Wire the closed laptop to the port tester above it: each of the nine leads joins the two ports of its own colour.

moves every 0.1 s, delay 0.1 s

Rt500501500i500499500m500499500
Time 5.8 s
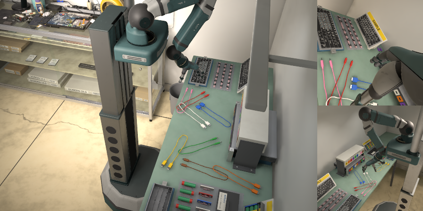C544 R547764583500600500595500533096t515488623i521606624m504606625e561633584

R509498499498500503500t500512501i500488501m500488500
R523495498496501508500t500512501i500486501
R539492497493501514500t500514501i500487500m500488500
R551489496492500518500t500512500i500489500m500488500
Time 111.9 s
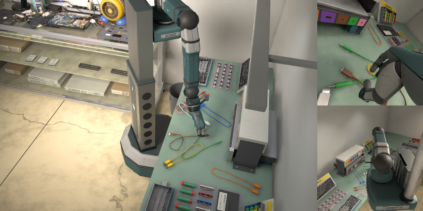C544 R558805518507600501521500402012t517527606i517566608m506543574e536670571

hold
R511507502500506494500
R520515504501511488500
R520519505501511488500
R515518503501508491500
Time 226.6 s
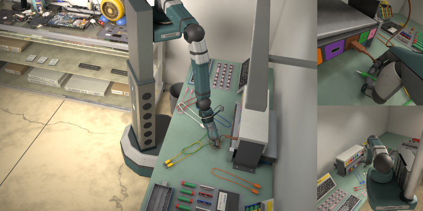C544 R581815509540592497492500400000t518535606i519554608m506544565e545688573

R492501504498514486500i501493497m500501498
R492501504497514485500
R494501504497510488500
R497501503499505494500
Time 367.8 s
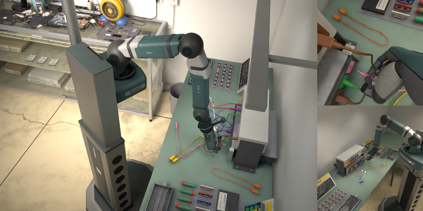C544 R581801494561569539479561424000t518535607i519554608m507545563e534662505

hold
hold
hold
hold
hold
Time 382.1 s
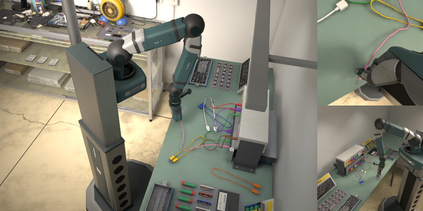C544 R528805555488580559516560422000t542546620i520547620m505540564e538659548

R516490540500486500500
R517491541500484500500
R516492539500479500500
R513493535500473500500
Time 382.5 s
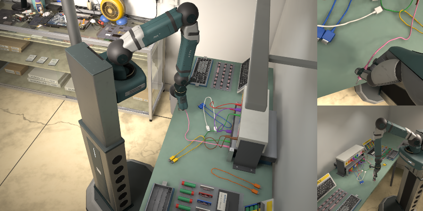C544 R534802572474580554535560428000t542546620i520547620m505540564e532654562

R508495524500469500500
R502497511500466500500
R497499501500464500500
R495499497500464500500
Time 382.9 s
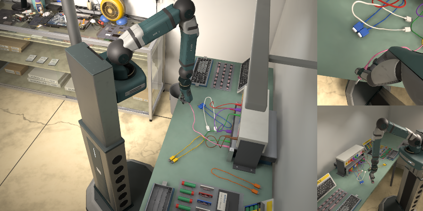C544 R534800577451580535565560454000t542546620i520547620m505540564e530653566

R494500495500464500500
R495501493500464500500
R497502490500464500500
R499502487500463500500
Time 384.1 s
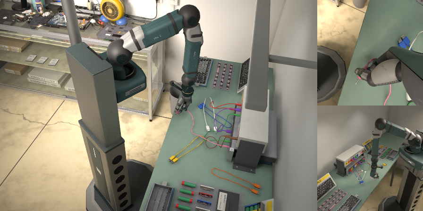C544 R534804550466580450545560566000t542546620i520547620m505540564e536657553

R498507459500474500500
R498508460500479500500
R498509463500485500500
R498508465500490500500
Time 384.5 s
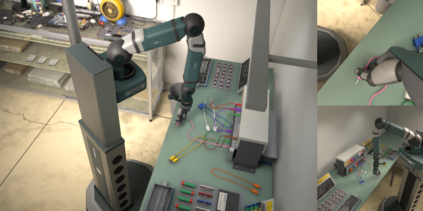C544 R534808532483580442522560577000t542546620i520547620m505540564e540660540

R497508469500493500500
R497507473500495500500
R497506479
R497505484500499500500
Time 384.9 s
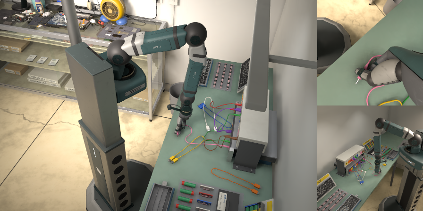C544 R533811521488580441516560578000t542546620i520547620m505540564e540664528

R497504488
R498503491
hold
hold
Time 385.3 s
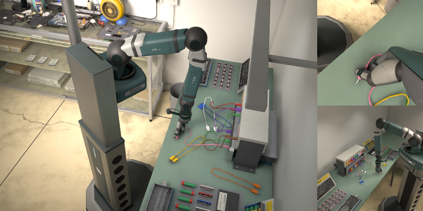C544 R532812517488580441516560578000t542546620i520547620m505540564e540665524

hold
Rt500499500
R499500499
Rt501500500
Rt500502500
Rt500503500
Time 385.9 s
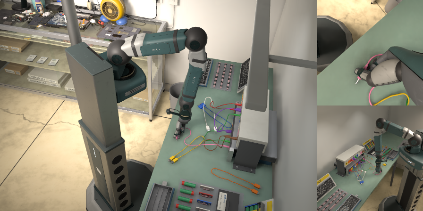C544 R532812517488580441516560578000t543546620i520547620m505540564e540665524

Rt500502500
Rt500499500
hold
hold
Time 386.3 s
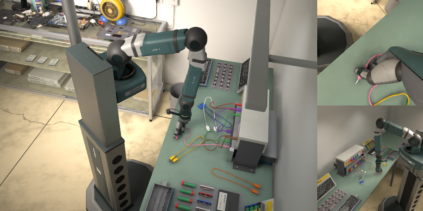C544 R532812517488580441516560578000t543546620i520547620m505540564e540665524

R501496500t489481502i498522499m501503510
R502490500t481476496i496532487
R501481499500502499500t475474486i496527487
R500476499500507498500t483483486i498509491
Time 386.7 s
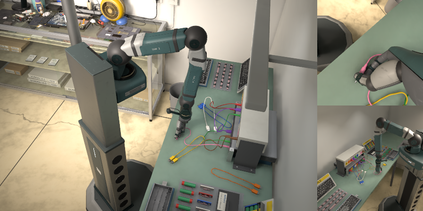C544 R532809517488580441516560578012t529528619i518569613m506543573e539661524

R498482497499517494500t491496491i500493498
R497491496500525490500t499508497i501490500
R496498495500529489500t500511499i500495500
R496500495501531488500t500505499i500496499
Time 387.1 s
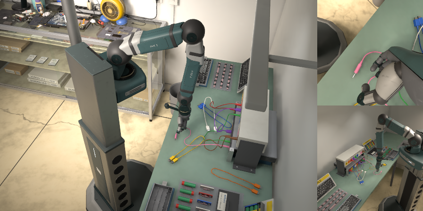C544 R531803515481581445543557570017t517523607i517567608m506543574e536655521

R496501494502531488500t500510496i502488494m500500498
R495501494503530488500t500499500i500499500m500500501
R495501494503529488500t501500501
R495501494504529487500
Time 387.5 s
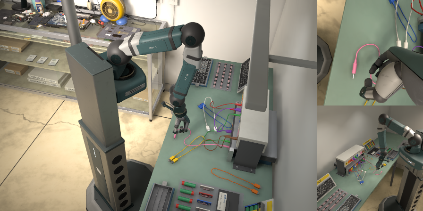C544 R529804514473587459578544543007t517530605i518561606m507543574e536657515

R494501494505529487500
R494501494506529486500
R494501494506529486500
R493502494507528486500
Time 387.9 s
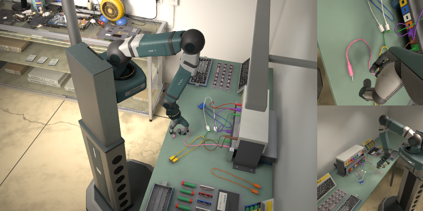C544 R527804512477595478597525507010t518529607i518565607m507543575e536663509

R493502494507528485500
R493501494508527485500
R493501495507523487500
R495502496505517489500
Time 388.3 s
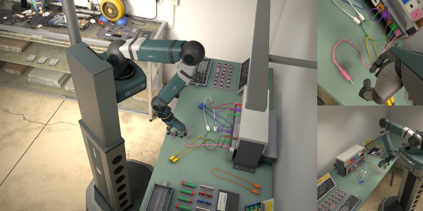C544 R525805510493600496595506469010t518529607i518565607m507543575e536672502

R497501498503509494500
R499500499501503498500
hold
hold
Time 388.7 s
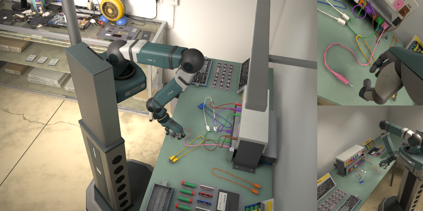C544 R524805510500600500591500458010t518529607i518565607m507543575e536675500

hold
hold
hold
hold
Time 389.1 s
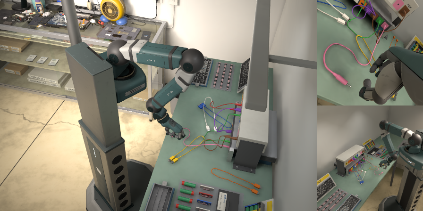C544 R524805510500600500591500458010t518529607i518565607m507543575e536675500

hold
hold
hold
hold
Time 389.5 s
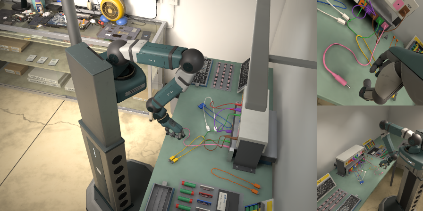C544 R524805510500600500591500458010t518529607i518565607m507543575e536675500

hold
hold
R498504508502501499500
R497508517504501498500
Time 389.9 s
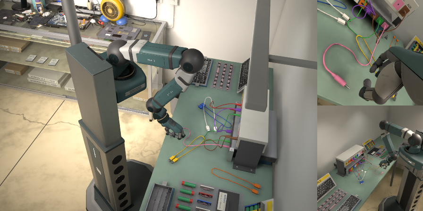C544 R524805510500600500591500458010t518529607i518565607m507543575e536677501

R496512525506502497500
R497515527508502496500
R498516521506501497500
R498515512503500498500
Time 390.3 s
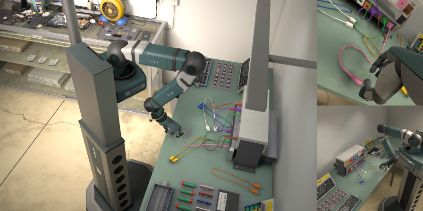C544 R522812521505599510590500456010t518529607i518565607m507543575e541687510

R499512505
R500508501
hold
hold
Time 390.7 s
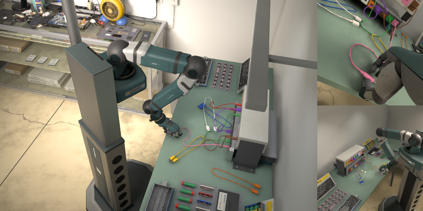C544 R522815522506599511590500456010t518529607i518565607m507543575e541692511

R500500500
hold
Rt500505500i501495500
hold
Ri501495500
Rt500502500i500495500
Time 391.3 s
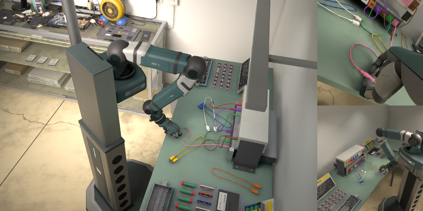C544 R522815522506599511590500456004t518533607i518560608m507543575e541692511

Ri500495500
Rt500502500i500495500
Rt500498500i500499500
Rt500501499i500499499m500500499
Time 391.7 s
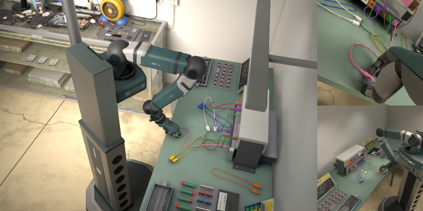C544 R522815522506599511590500456000t518534607i519556608m507543575e541692511

Rt500504497i501497497m500500497
Rt501506497i501495497
Rm500500497
Rt501505498i501494498m500500497
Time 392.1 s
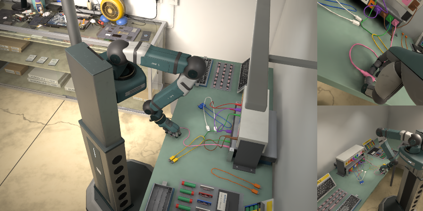C544 R522815522506599511590500456000t518535605i519555607m507543571e541692511

Rm500500497
Rt500506498m500500497
Ri501494497m500500497
hold
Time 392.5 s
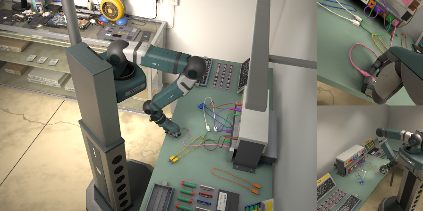C544 R522815522506599511590500456000t518535606i519555608m507543568e541692511

R500500497497496502500m500500497
R499500493493492503500
R499500491489487504500
R499500491487484505500m500501498
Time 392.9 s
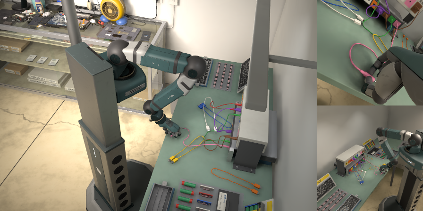C544 R522815520502600504593500463000t518536606i519555608m507543565e541690509

R499500493486482504500
R499500496486482503500
R499500497486481502500
R500500497486482501500
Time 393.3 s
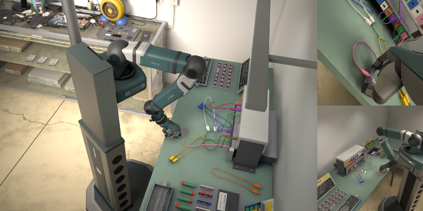C544 R521815516499598481600500493000t518536606i519555608m507544563e541690509

R500501497485482500500
R499501498485482499500
R499501498484483498500
R499501498484484497500
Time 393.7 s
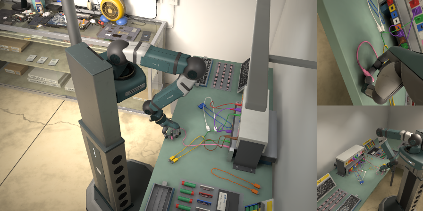C544 R521815515506593463599500516000t518535606i519555608m507544563e541694511

R499501498486487497500
R499502499489490497500
hold
hold
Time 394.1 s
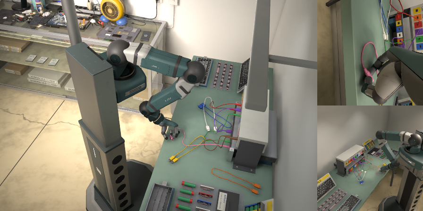C544 R522814514518584449594500534000t518535606i519555608m507544563e541700512

R500502499499500500500
hold
R500501500500500500500
hold
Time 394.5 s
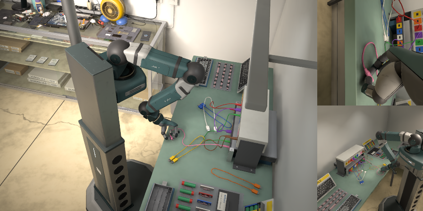C544 R522814514519584449594500534000t518535606i519555608m507544563e541700512

hold
hold
R500498499t501507497i501492495
R502493499t502509496i502490494
